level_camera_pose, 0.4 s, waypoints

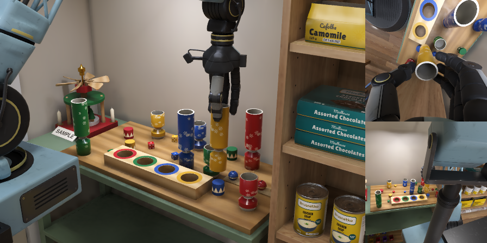R 96 466 1231, -2 100 -7, 27 7 96, 45, tips 0 -35 176, 30 29 178, 0 34 179, -30 29 178. Camera 717, 0 38 93, 100 1 0
R524617558498600493527507596045t500500500i500500500m500500500r500500500

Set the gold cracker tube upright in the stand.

R506619557497599490527511596029t500510498i500497500m500491498r500497500
